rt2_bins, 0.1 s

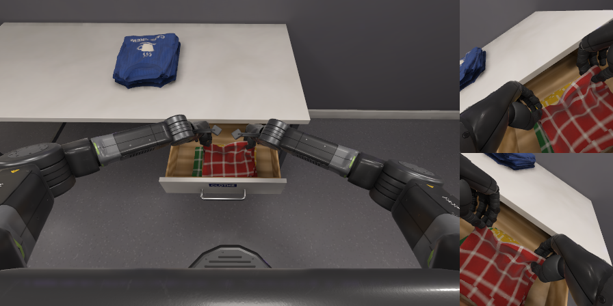R 514 -67 808, -5 17 -98, 99 10 -4, 0, tips 16 45 122, 21 60 125, 4 60 124, -13 56 122, -28 58 109. L 521 84 816, -6 -17 -98, -99 11 4, 0, tips 16 -44 122, 21 -57 125, 5 -56 124, -12 -54 122, -28 -55 109. Base. Head 0 57. Camera 62 0 1469, 54 0 -84, 0 -100 0

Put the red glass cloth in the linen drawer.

0 132 128 124 128 125 128 255 128 128 128 128 128 128 128 128 128 128 128 128 128 128 128 132 128 124 128 125 128 255 128 128 128 128 128 128 128 128 128 128 128 128 128 128 128 128 128 128 128 128
